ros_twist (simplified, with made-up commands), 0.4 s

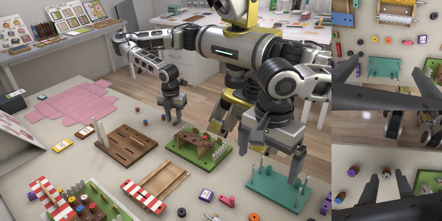R 265 -131 31, 0 0 -100, -42 91 0, 34. L 380 344 197, 0 0 -100, 0 -100 0, 110. Base. Camera 770 544 617, -48 -69 -54, -77 63 -12

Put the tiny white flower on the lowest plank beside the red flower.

right_twist: {linear: {x: -0.001, y: 0.000, z: -0.015}, angular: {x: 0.00, y: 0.00, z: 0.00}}
right_gripper: {position: 0.034}
left_twist: {linear: {x: 0.000, y: 0.000, z: 0.000}, angular: {x: 0.00, y: 0.00, z: 0.00}}
left_gripper: {position: 0.110}
cmd_vel: {linear: {x: 0.000, y: 0.000}, angular: {z: 0.000}}
